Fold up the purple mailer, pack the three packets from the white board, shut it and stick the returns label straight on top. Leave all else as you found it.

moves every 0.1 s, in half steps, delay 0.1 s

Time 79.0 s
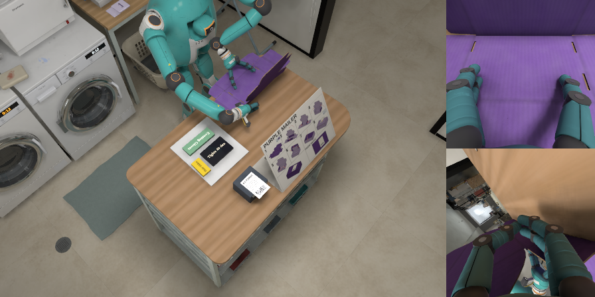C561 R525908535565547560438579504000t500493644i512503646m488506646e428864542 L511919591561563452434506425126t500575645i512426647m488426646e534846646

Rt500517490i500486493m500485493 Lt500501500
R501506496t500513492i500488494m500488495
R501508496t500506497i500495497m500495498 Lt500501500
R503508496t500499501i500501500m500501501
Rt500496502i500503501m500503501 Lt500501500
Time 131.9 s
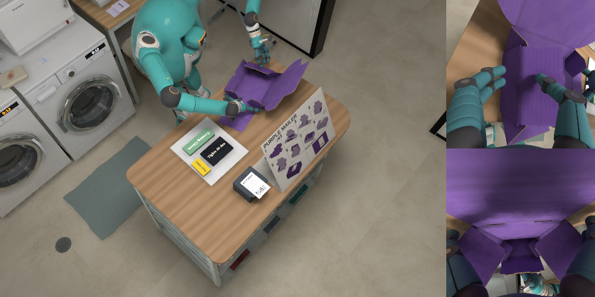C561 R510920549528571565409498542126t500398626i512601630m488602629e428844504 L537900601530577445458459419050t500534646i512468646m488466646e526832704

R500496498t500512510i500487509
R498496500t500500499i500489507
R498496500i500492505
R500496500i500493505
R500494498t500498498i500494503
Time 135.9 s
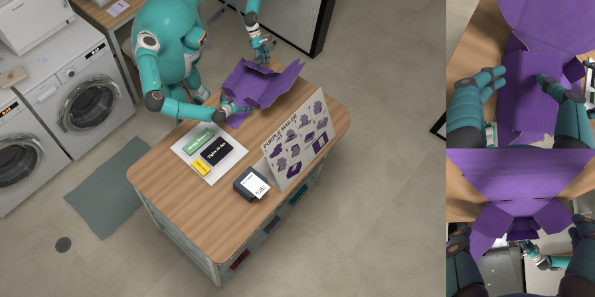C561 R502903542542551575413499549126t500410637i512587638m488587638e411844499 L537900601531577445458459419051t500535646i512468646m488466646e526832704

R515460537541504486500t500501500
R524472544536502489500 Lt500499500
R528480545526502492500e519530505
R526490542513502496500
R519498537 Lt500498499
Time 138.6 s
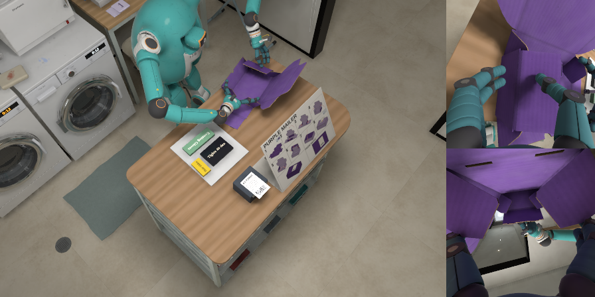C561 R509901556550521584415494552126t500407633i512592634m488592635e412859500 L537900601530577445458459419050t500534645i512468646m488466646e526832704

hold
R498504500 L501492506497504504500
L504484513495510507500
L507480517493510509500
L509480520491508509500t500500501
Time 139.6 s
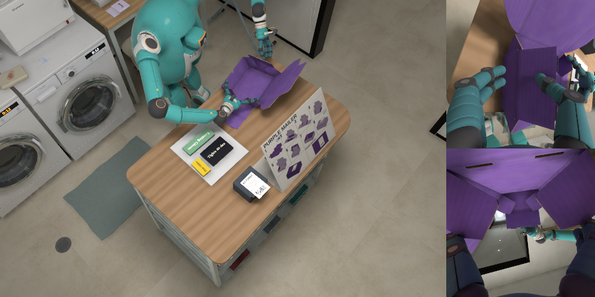C561 R509901556550521584415494552126t500406633i512593634m488592635e412859500 L540894608518574435457447427049t500533646i512468646m488466646e521829717

hold
hold
Rt500501500
hold
hold
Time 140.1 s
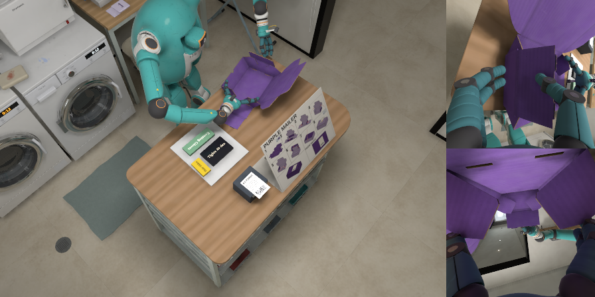C561 R508901556550521584415494552126t500408634i512592635m488592635e412859500 L541894610515573434458444429049t500534646i512468646m488466646e519829719

Rt500499499 Lt500501500
Rt500502501i500497501m500497501 L498498500
Rt500505504i500495503m500495503
Rt500510506i500492505m500492505
Rt500508505
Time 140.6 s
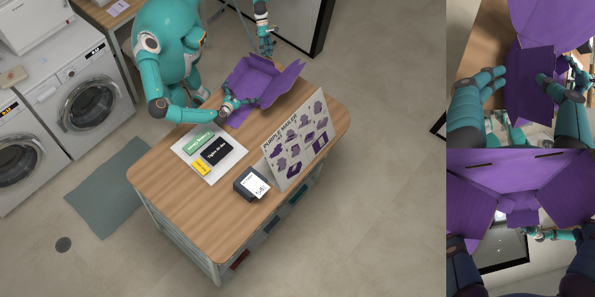C561 R508901556550521584415494552126t500408634i512591635m488590636e412859500 L540894610515573434458444429050t500534646i512468646m488466646e519829719

hold
Rt500501501
Rt500499500i500499500m500501499 Lt500501499
Rt500498500i500501500
Rt500504502i500496502m500497501
R498508498t500515507i500488506m500489505 Lt500501500
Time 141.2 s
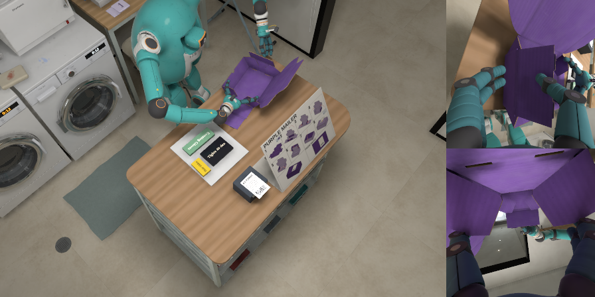C561 R509901556550521584415494552126t500414638i512586639m488585639e412859500 L540894610515573434458444429050t500534645i512468646m488466646e519829719

R497508495t500526510i500479508m500480508
R497508495502500502500t500525509i500480508m500481508
Rt500530508i500474509m500475508 Lt500500501
R498508498t500526506i500476508m500478507
R499506496t500521504i500479506m500481505
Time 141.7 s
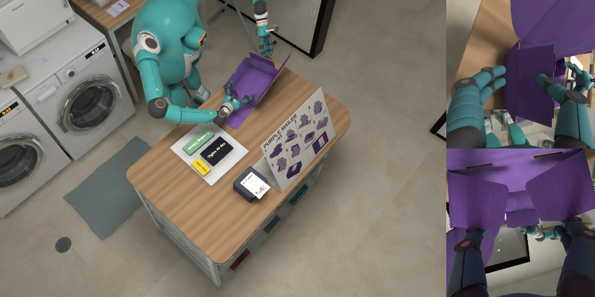C561 R508901555550521584415493552108t500440648i512566647m488564648e412859500 L540894610515573434458444429051t500535645i512468646m488466646e519829719

R499504496500502500500t500516499i500482501m500485501
R498504498t500511498
R496502497t500509496i500490498m500492498
Rt500508495i500491497m500492497
R499500496t500499497i500499498m500499498
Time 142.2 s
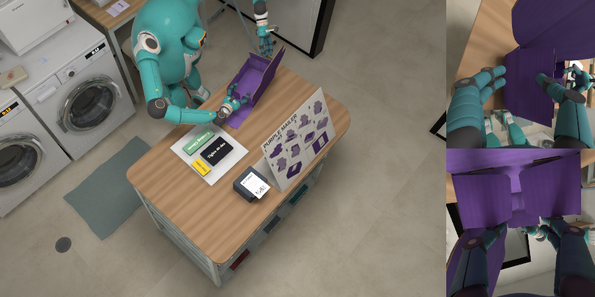C561 R508901554550521584415493553059t500466650i512542651m488541651e411859499 L540894610515573434458444429050t500534646i512468646m488466646e519829719

R501500496502500500500t500488499i500507498m500508498
Rt500481500i500513499m500514499
R500502500500500502500t500482500i500514499m500514499
Rt500485499i500511499m500512499
Rt500488499i500508499m500509499
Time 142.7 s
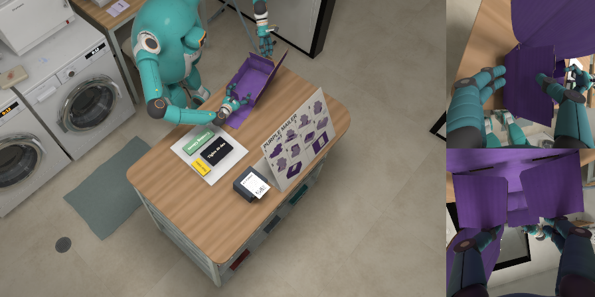C561 R507901554550521584415492553076t500455647i512549648m488548648e410858499 L540893610515573434458444429050t500534646i512468646m488466646e519829719

Rt500490499i500506499m500506499
R502508498502502502500t500492499m500504499
Rt500494499i500503499m500503499
R500508498t500495499
R500508498501500504500i500502500m500502500
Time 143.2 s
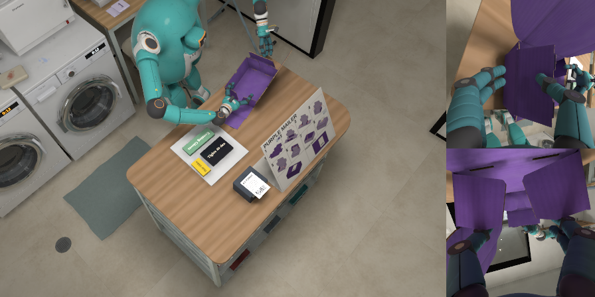C561 R507901554551521583416492553096t500444646i512558647m488558647e410858499 L540894610515573434458444429050t500534646i512468646m488466646e519829719

Rt500496500
hold
hold
hold
Lt500500499
Rt500532498i500467499m500467499
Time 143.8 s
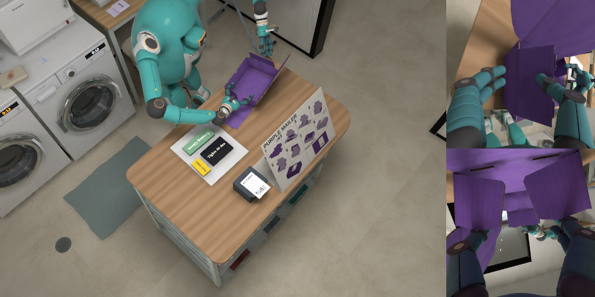C561 R507900554551521583416492553101t500441646i512560647m488560647e410858499 L540894610515573434458444429050t500534646i512468646m488466646e519829719

R500510498503500505500t500543494i500459496m500459496
Rt500549489i500455493m500456493
R502504500t500533489i500470493m500472493
R502502500t500516494i500484496m500486496 Lt500500501
R500502500502498502500t500483507i500511504m500511504
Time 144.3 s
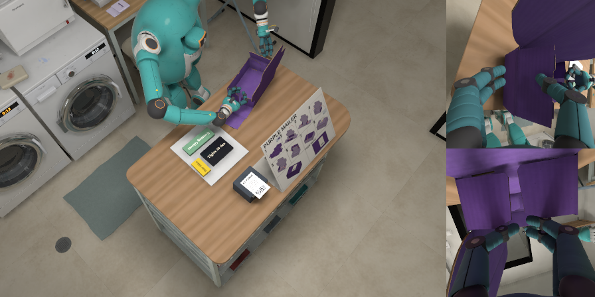C561 R508902554551521584416490553004t500493637i512514642m488513641e411859499 L540893610515573434458444429050t500534645i512468646m488466646e519829719

Rt500472509i500525506m500521506
R500504500t500472508i500529506m500520505
R500502500500500500500t500477503i500524502 L500500500
Rt500483501i500516500 Lt500501500
Rt500487500i500509499 L502500498
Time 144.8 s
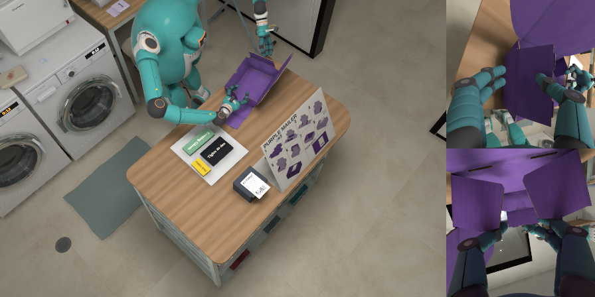C561 R507900554550521584415490552051t500467646i512539648m488532647e411858500 L540893610515573434458444429050t500534646i512468646m488466646e519829719

Ri500503500
R500510498i500498500
Rt500496501i500495500
Rt500498501i500493500
Rt500499501i500492500
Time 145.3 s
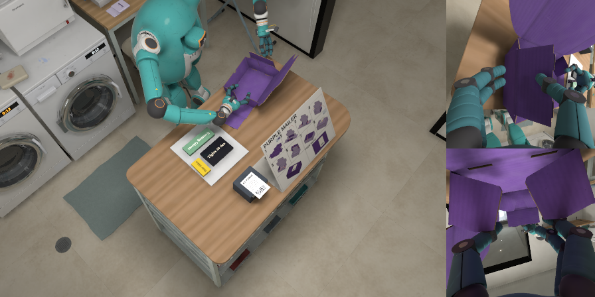C561 R507900554550521584415491552060t500460646i512542647m488532647e411858499 L540893610515573434458444429050t500534645i512468646m488466646e519829719

Rt500501500i500492500
Rt500501500i500493499
Rt500501500i500494499
hold
R500518498t500501500i500497500 L500502498
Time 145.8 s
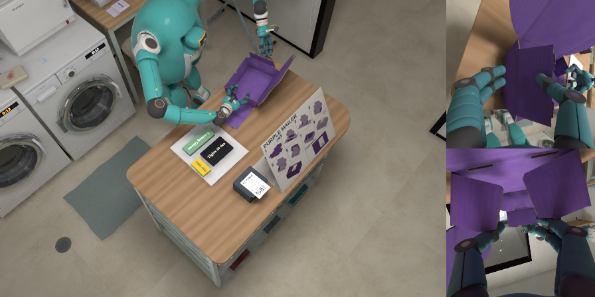C561 R507900554550521584415491552051t500464646i512533646m488532647e411858499 L540893610515573434458444429050t500534645i512468646m488466646e519829719

R499526496503502505500 L500504498
R499526496
Rt500496500 L502504498
R502524498501500504500t500494501i500502500
Rt500493501
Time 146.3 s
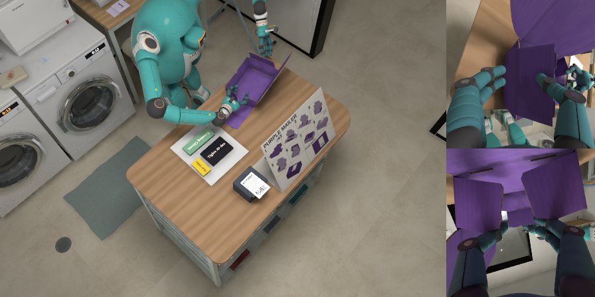C561 R507901553551520584416490553043t500471645i512529646m488532647e411859500 L540894610515573434458444429050t500534645i512468646m488466646e519829719

R500524498t500491501i500503500
R500524498503500507500t500490501i500504501
Rt500489501i500505501
R502526498t500489501
R503528496503498505500t500488501i500504500
Rt500487501i500504500
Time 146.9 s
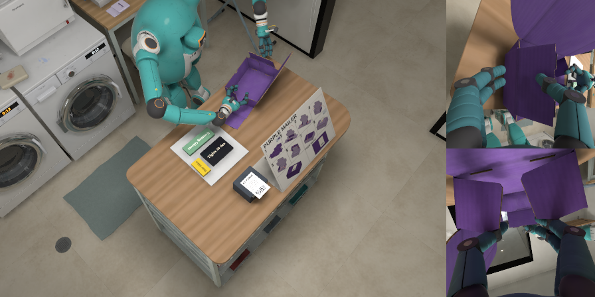C561 R507901553550521584416489553045t500470645i512532647m488532647e411858499 L540894610515573434458444429050t500534645i512468646m488466646e519829719

R502528498505500507500
R502530498t500486501
hold
R503532496505500509500t500486501
hold
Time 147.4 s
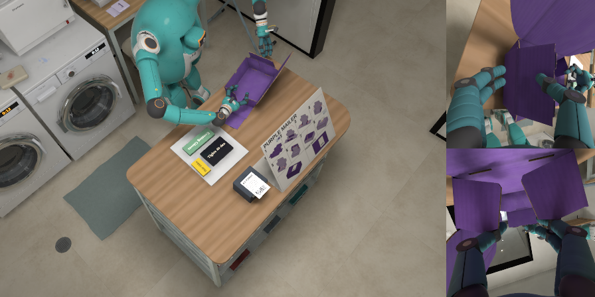C561 R507901553550520584416488553048t500468645i512534647m488532647e411859500 L540894610515573434458444429050t500534645i512468646m488466646e519829719

R505534495505498509500t500486501
Ri500501500
Rt500485501
hold
Ri500499500
hold
Rt500485501
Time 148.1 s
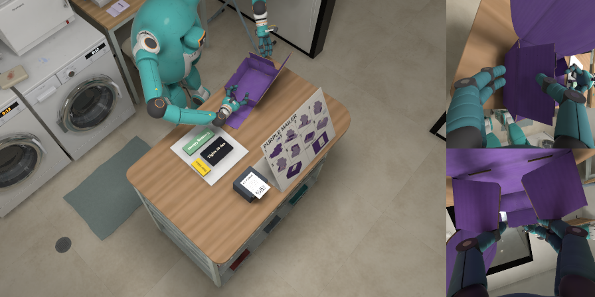C561 R507901553549521585416488552049t500467646i512534647m488532647e411858500 L540894610515573434458444429050t500534645i512468646m488466646e519829719

L509502497t500499500
Rt500485500i500499500 L511502496
hold
hold
Rt500487500 Lt500501500
hold
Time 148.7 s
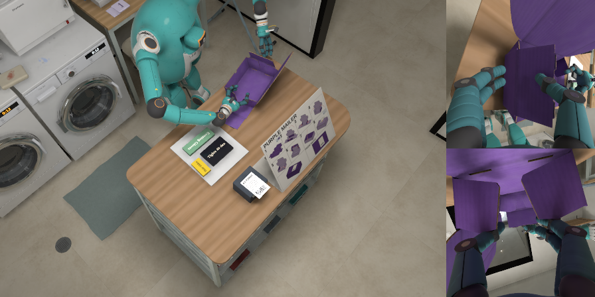C561 R507901553549521584416488552051t500464646i512533647m488532647e411858500 L540894610515573433458444429049t500533645i512468646m488466646e520829719

Rt500489500
Ri500499500
Rt500490500
Lt500501500
Rt500491501
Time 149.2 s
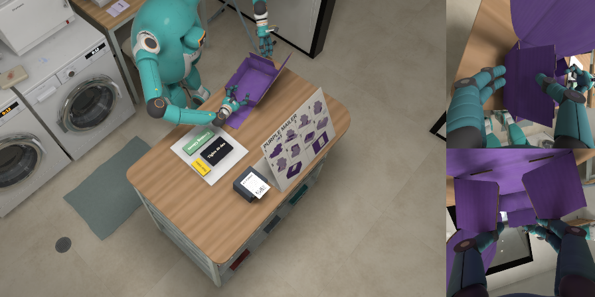C561 R507901553550521584416488552052t500464645i512533647m488532647e411858500 L540894610515573434458444429050t500534645i512468646m488466646e520829719

R504530499t500482499i500509500m500509500
R504524499t500471498i500520500m500517500
R504520499t500460495i500533499m500525500
R501510504508498503500t500458490i500536496m500525500
R499500504507500497500t500470491i500535494m500523500
R497502504507500497500t500491498i500529492m500516499
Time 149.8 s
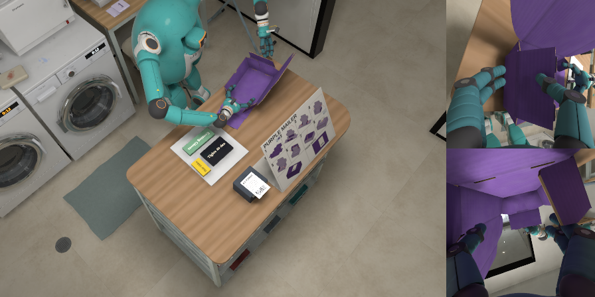C561 R508903552549521585416485552114t500427642i512561647m488555647e412859500 L541894610515573434458444429050t500534645i512468646m488466646e520829719

R498504502505500497500t500509506i500509499
R500504500505500497500t500515508i500493503
R500504500505500497500t500512506i500485506
Ri500486505
R500506500503500496500t500507502i500498501m500497501
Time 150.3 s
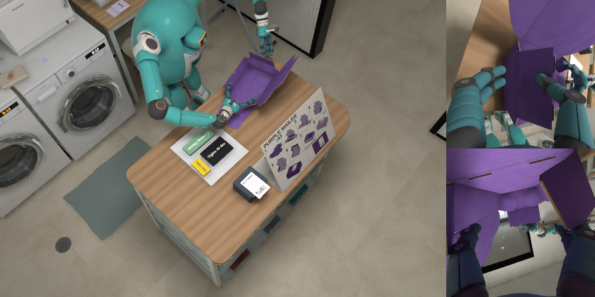C561 R507902553550516585416486552126t500426644i512577644m488570647e411862500 L541893610516573433458444429050t500534645i512468646m488466646e519829719

R500506500503500496500t500512503i500496502m500492502
R500506500503502496500t500519505i500490504m500485504 Lt500499500
R500506500503502496500t500513503i500490504m500489503
R500506502503500496500t500503501i500495502m500497501
R500506502503500494500t500494499i500502500m500504499
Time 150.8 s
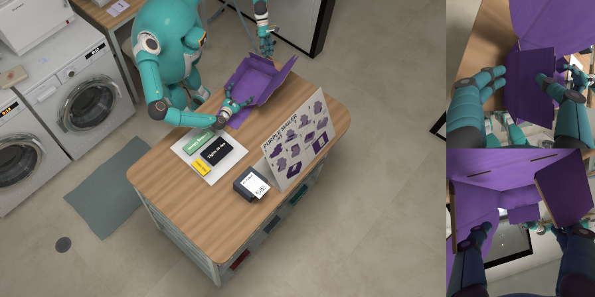C561 R507902553550513585416487552103t500443649i512568648m488559650e411863500 L541894610515573433458444429050t500534645i512468646m488466646e520829719

R500508502503502494500t500491498i500504498m500507498
R500508502503502494500t500492498i500504499m500507499 Lt500501500
Rt500493498i500503499m500506499
R500508502501500494500m500505499
R500506502503500492500t500496499i500501500
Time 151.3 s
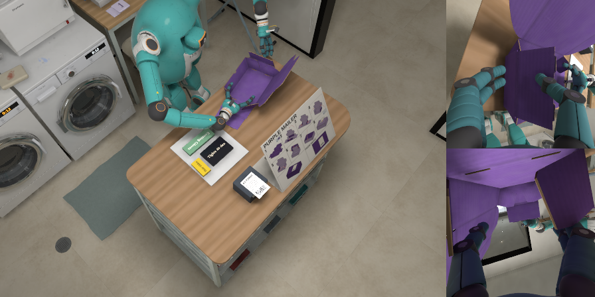C561 R507901553551509586415488552117t500434648i512572647m488566648e410865501 L541894610515573434458444429050t500534645i512468646m488466646e520829719

R498508502503502494500t500497499
R498508502501502494500m500502499
hold
Ri500499500
Rt500499500i500499500
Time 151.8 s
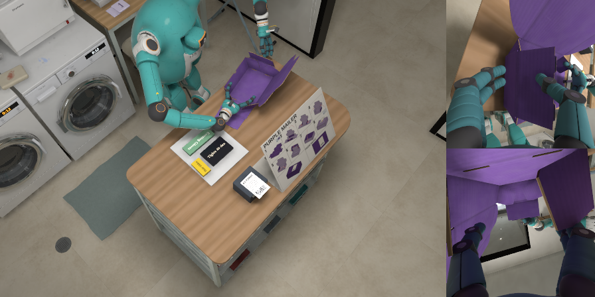C561 R507901553551506586415489552124t500430646i512574647m488570647e410867501 L541894610515573434458444429050t500534645i512468646m488466646e520829719

Ri500500501
R500504502t500499500i500501500m500501500
R500492502t500496499i500502499m500504499
R500484502498502500500t500492498i500503498m500507498
R500480500494500501500t500492497i500505497m500508497 Lt500500501
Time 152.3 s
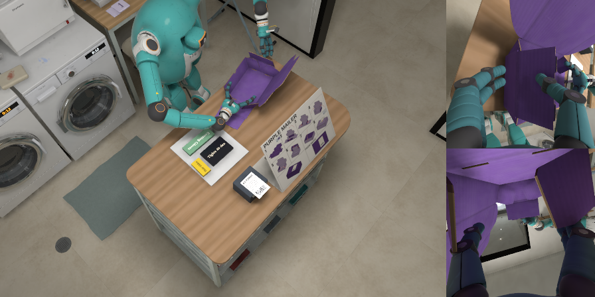C561 R507900553551506586415490552126t500427646i512574646m488572647e410866501 L541894610515573434458444429050t500534645i512468646m488466646e520829719

R500484498490500502500i500504498
R500494500489500504500
R500502500493500503500 Lt500500499
R500502500498500502500
hold
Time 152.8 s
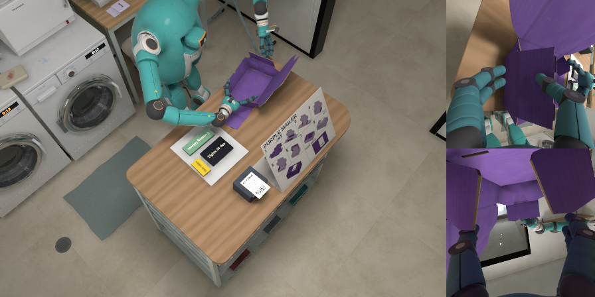C561 R507897553551513585415491553126t500421643i512579644m488579644e409861499 L541894610515573434458444429050t500534646i512468646m488466646e520829719

hold
Lt500501500
hold
hold
hold
Lt500501501
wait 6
Lt500499500
hold
hold
hold
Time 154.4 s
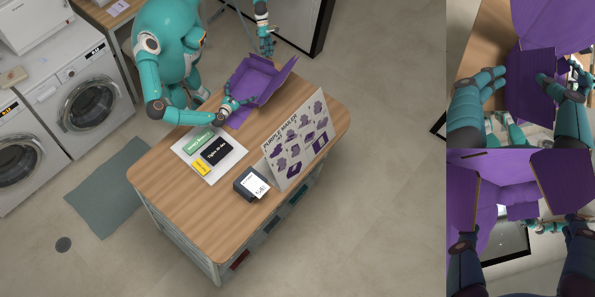C561 R507898553551514585415491553126t500421643i512579644m488579644e409861499 L541894610515573434458444429050t500534646i512468646m488466646e520829719

hold
hold
Lt500500499
hold
hold
Lt500501500
hold
hold
hold
Lt500501501
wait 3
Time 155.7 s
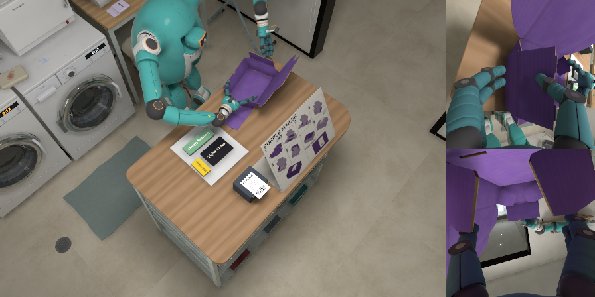C561 R507898553551514585415491553126t500421643i512579644m488579644e409861499 L541894610515573434458444429050t500534646i512468646m488466646e520829719

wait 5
Lt500500499
hold
hold
hold
hold
R497504491
R494510485
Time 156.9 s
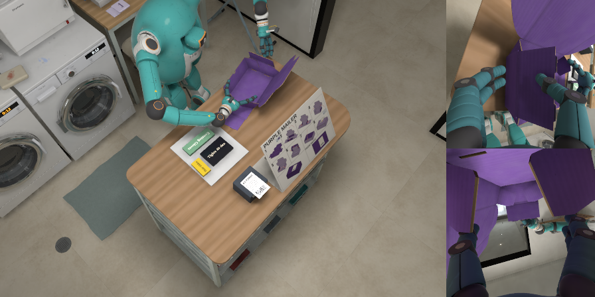C561 R507898553551514585415491553126t500421643i512579644m488579644e409861499 L541894610515573434458444429050t500534645i512468646m488466646e520829719

R495512483
R498512488 Lt500500501
R499512494500498500500
R498514498
R500516500
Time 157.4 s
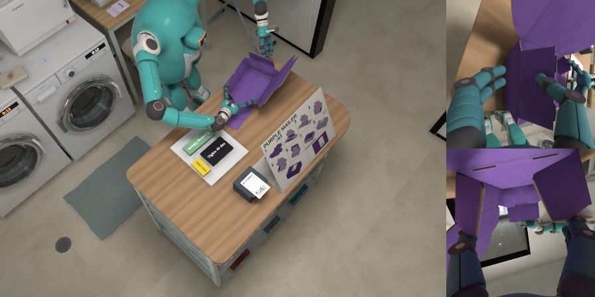C561 R506900550551514585415492552126t500420643i512579644m488579644e409862500 L541894610515573434458444429050t500534646i512468646m488466646e520829719

R500518502
Lt500501500
Rt500501500
hold
Ri500498500
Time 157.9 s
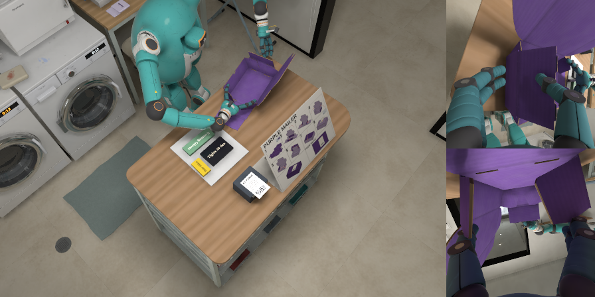C561 R506901549551514585415493552126t500420642i512580644m488579644e409863500 L541894610515573434458444429050t500534646i512468646m488466646e520829719

hold
hold
Ri500498501
Ri500502500
R499510504t500507503i500497501m500495502
R500500502t500508504
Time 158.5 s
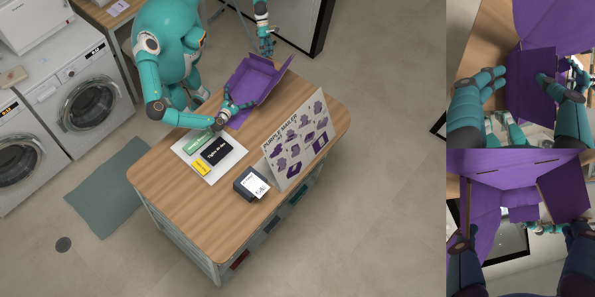C561 R506901549551514585415493552126t500419642i512580643m488579644e409863500 L541894610515573434458444429050t500534646i512468646m488466646e520829719

R498490500i500495502
R497482495501500504500t500505503m500496502
R494480489499500504500t500509504i500493504m500492504
R490486484495500503500t500509504i500492504m500491504e493472495
R487496480495500505500t500496499i500497502m500499500
